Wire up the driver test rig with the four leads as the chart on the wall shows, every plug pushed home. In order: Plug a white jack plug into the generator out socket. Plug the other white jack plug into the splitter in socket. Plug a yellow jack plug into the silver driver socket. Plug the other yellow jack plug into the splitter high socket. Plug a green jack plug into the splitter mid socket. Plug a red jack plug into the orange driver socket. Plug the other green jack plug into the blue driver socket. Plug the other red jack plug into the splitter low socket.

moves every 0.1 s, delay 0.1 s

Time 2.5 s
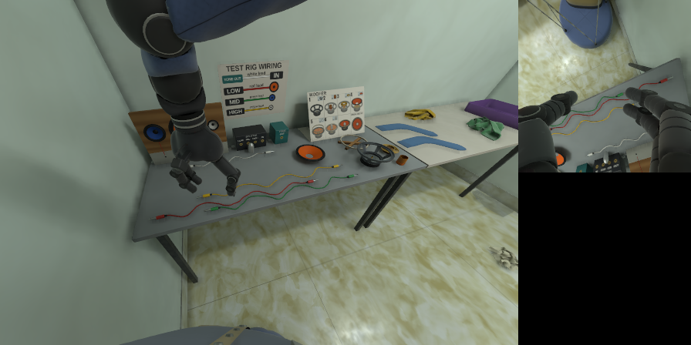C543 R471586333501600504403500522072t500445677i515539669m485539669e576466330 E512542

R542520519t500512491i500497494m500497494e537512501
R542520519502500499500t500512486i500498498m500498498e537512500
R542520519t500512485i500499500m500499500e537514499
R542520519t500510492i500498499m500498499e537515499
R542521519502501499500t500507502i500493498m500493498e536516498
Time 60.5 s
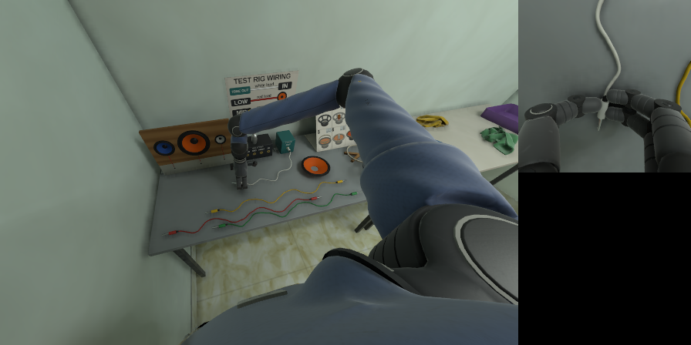C548 R474689401496600498516499401005t500485657i515512658m485512659e575558396 E475548

Rt500517490
R500498499i500486493
R500497499
R500495499
R502489501500502500500
R506484503500504500500
R512481508501508499500
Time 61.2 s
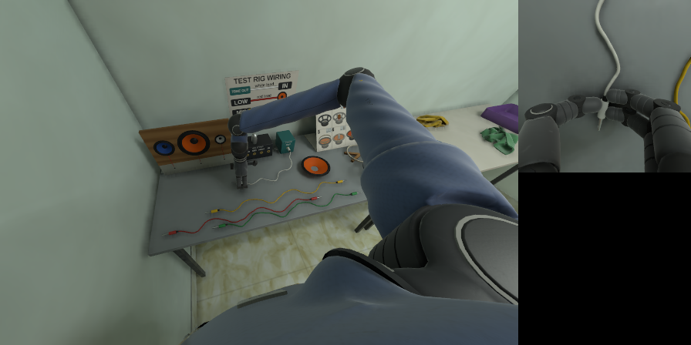C548 R475687402496600498514498401004t500485657i515512659m485512660e578556396 E475548

R519481514501511499500
R525482519500515498500
R528484522500518498500
R527486522501519498500e519493495
R524487519501519498500e516492495
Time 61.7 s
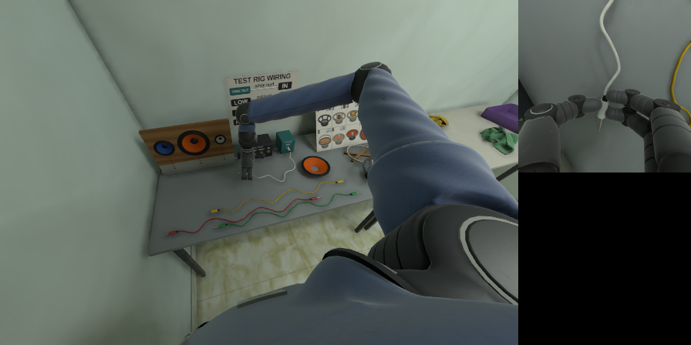C548 R487678411498600500488499401004t500485657i515512659m485512660e588552393 E475548

R519490514500518498500
R514493511500519499500
R511498507500519499500
R508498506500519499500
R507498505500519500500
